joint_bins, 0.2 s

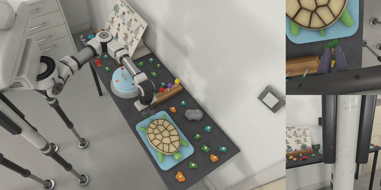R joints -50 88 95 117 93 87 -4, 667 -67 867, -1 -1 -100, -90 -44 1, 11. Torso joints 645. Base. Camera 567 -597 1828, 9 56 -83, 99 -16 0

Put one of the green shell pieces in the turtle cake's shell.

160 129 124 92 123 130 74 1 126 128 128 128
